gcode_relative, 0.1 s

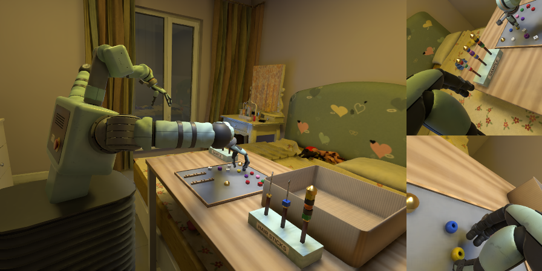R 679 -244 822, 0 -1 -100, 60 -80 0, 30, tips 13 18 105, 18 61 106, 3 62 106. L 530 241 1078, 0 0 -100, -77 64 0, 81, tips 13 10 103, 18 -89 104, 3 -90 105. Base. Camera -140 -858 1209, 66 71 -23, 74 -67 5

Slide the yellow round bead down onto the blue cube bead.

T1 G91 G1 X-0.5 Y0.0 Z-5.5 A0.0 B0.0 C0.0 S22.2
T1 M100 (thumb) 0.1 3.1 0.0
T1 M100 (index) 0.0 -3.0 0.0
T1 M100 (middle) 0.0 -3.0 0.0
